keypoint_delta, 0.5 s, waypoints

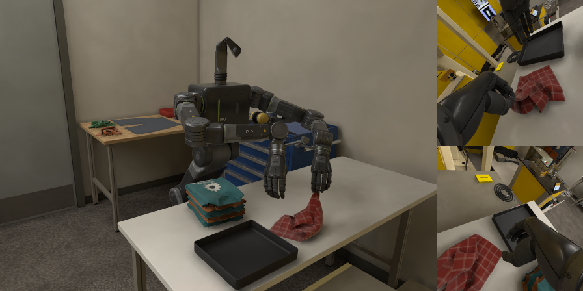R 241 507 1099, 19 98 6, -35 12 -93, 31, tips 15 24 125, 21 69 126, 4 70 125, -13 70 122, -28 72 109. L 396 541 1208, -5 98 -19, 28 20 94, 0, tips 15 -46 121, 21 -55 124, 4 -56 124, -12 -53 121, -28 -55 109. Base. Camera 1482, 0 29 96, 100 -2 0

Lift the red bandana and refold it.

R475481525497502489523494491t500500500i500500500m500500500r500500500l500500500 L498453521502496478506492478t502492496i499508497m500504499r500502500l500502500 B500500500
